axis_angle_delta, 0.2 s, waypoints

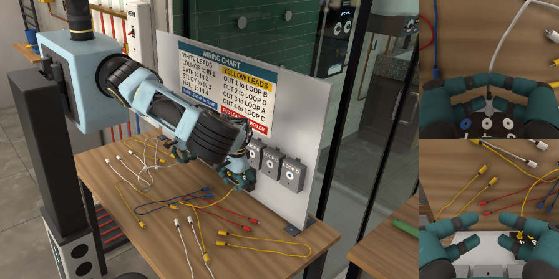R 355 -340 203, 4 0 -100, 0 100 0, 24, tips 19 -20 109, 19 20 109, -19 20 109, -19 -21 109. L 412 44 80, 1 0 -100, 1 100 0, 0, tips 19 5 108, 19 -6 108, -19 -11 107, -19 12 107. Base. Camera -283 -987 884, 55 68 -49, 78 -63 1

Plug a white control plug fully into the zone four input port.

right position: 0.0 0.0 0.0; gripper: 2.4; thumb: 0.0 0.0 0.0; index: 0.0 0.1 0.0; middle: 0.0 0.0 0.0; ring: 0.0 0.0 0.0
left position: 3.2 -0.5 -1.9; rotation: 0.13 -0.49 -0.86 0.9; thumb: 0.0 -1.2 -1.2; index: 0.0 1.7 -1.7; middle: 0.0 1.8 -1.6; ring: 0.0 -1.7 -1.5
base: 0.0 0.0 0.0
